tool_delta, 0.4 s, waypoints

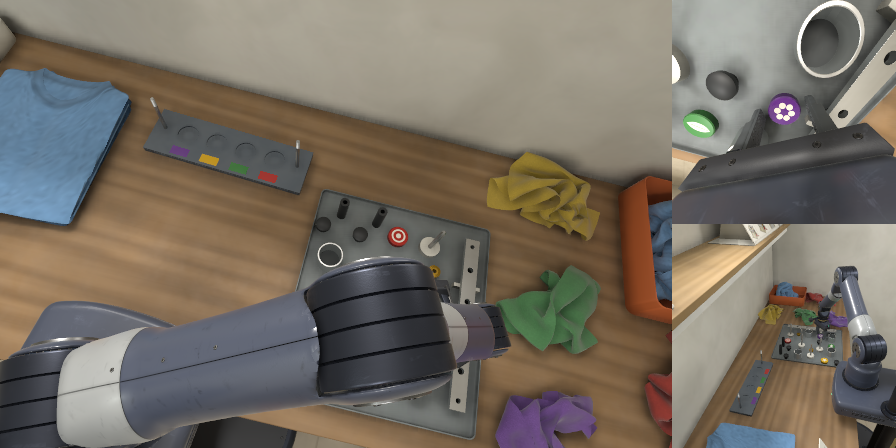R 268 791 76, -1 100 0, 87 0 49, 59. Base. Camera 812, 10 92 38, 99 -11 0

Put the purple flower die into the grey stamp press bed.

R500500499499501500473 B500500500
